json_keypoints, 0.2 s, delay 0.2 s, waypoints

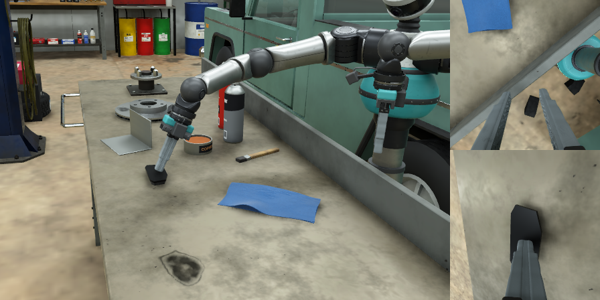R 556 -517 32, 37 -24 -90, -62 65 -43, 0. L 431 27 164, 1 -1 -100, -98 -18 -1, 42. Camera 1545 185 542, -83 -42 -36, -46 89 3
{"right": {"points": [511.1, -488.8, 139.5, 561.7, -523.9, 36.1, 549.3, -510.9, 27.5]}, "left": {"points": [429.4, 27.7, 283.5, 400.0, 21.3, 163.3, 461.1, 32.6, 163.8]}}

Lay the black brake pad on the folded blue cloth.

{"right": {"points": [496.8, -474.5, 135.4, 543.2, -506.6, 29.0, 530.2, -493.1, 21.2]}, "left": {"points": [430.7, 26.9, 282.8, 401.5, 20.4, 162.5, 462.5, 31.8, 163.1]}}
